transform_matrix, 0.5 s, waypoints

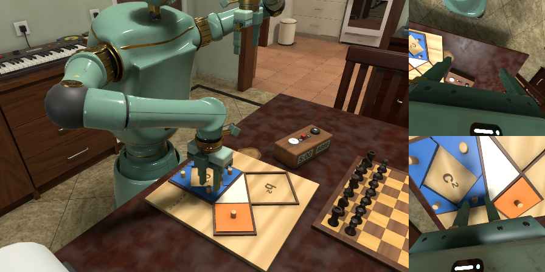R 509 -212 58, 0 0 -100, 100 1 0, 35. L 358 202 302, 0 0 -100, 0 100 0, 110. Base. Camera 869 -690 592, -52 66 -54, 79 61 -1
right matrix: -0.011 1.000 0.003 0.509 1.000 0.011 -0.002 -0.212 -0.002 0.003 -1.000 0.058; gripper: 0.035
left matrix: -1.000 -0.002 -0.002 0.358 -0.002 1.000 -0.002 0.202 0.002 -0.002 -1.000 0.302; gripper: 0.110
base: 0.000 0.000 0.000

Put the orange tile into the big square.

right matrix: -0.443 0.897 0.001 0.577 0.897 0.443 0.000 -0.235 0.000 0.001 -1.000 0.074; gripper: 0.045
left matrix: -1.000 -0.002 -0.001 0.358 -0.002 1.000 -0.002 0.202 0.001 -0.002 -1.000 0.302
